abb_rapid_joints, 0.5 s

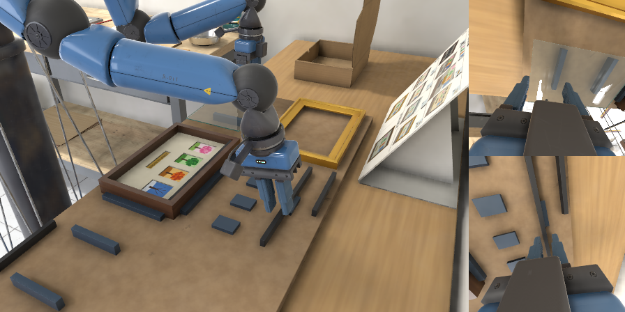R joints -15 44 38 0 -70 -75, 698 -52 58, 21 6 -98, 98 -1 21, 22. L joints 29 7 102 4 -111 -28, 421 390 78, 0 -8 -100, 0 -100 8, 69. Torso joints 784. Base. Camera 886 -563 515, -40 74 -55, 88 47 -2
T_ROB_R: MoveAbsJ [-14.8,44.2,38.5,0.1,-69.9,-75.2], vmax, fine, tool0;
T_ROB_R: g_MoveTo 22.1;
T_ROB_L: MoveAbsJ [29.3,6.7,102.5,4.1,-111.2,-28.1], vmax, fine, tool0;
T_ROB_L: g_MoveTo 69.0;
Set_torso [784.1];
Set_base [0.0,0.0,0.0];

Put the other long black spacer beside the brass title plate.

T_ROB_R: MoveAbsJ [-14.8,46.9,28.9,0.0,-63.1,-74.6], vmax, fine, tool0;
T_ROB_L: MoveAbsJ [29.3,6.6,102.5,4.2,-111.2,-28.1], vmax, fine, tool0;
Set_base [0.1,0.0,0.0];
